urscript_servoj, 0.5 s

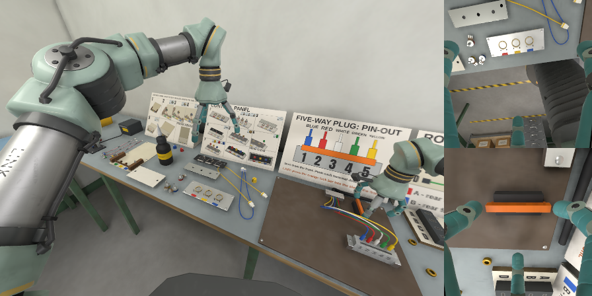R joints 102 61 -112 76 -111 96 -148, 517 -495 33, 0 0 -100, 66 -75 0, 94, tips 0 -55 147, 48 27 147, -48 27 147. L joints 122 9 -107 54 -101 124 -90, 577 81 295, 0 0 -100, 0 -100 0, 142, tips 0 82 147, 71 -41 147, -71 -41 147. Torso joints 269. Base. Camera 115 6 517, 84 8 -54, 9 -100 0
servoj([1.7729, 1.0712, -1.9482, 1.3194, -1.9366, 1.6801, -2.5853]) # right
rq_move(86) # right
set_thumb([0.000, -0.055, 0.147]) # right
set_index([0.048, 0.027, 0.147]) # right
set_middle([-0.048, 0.027, 0.147]) # right
servoj([2.1295, 0.1644, -1.8751, 0.9472, -1.7623, 2.1566, -1.5763]) # left
rq_move(0) # left
set_thumb([0.000, 0.082, 0.147]) # left
set_index([0.071, -0.041, 0.147]) # left
set_middle([-0.071, -0.041, 0.147]) # left
set_torso([0.269])
set_base([0.000, 0.000, 0.0000])

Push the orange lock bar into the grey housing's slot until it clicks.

servoj([1.7680, 1.0714, -1.9465, 1.3200, -1.9361, 1.6733, -2.5813]) # right
rq_move(103) # right
set_thumb([0.000, -0.051, 0.147]) # right
set_index([0.044, 0.025, 0.147]) # right
set_middle([-0.044, 0.025, 0.147]) # right
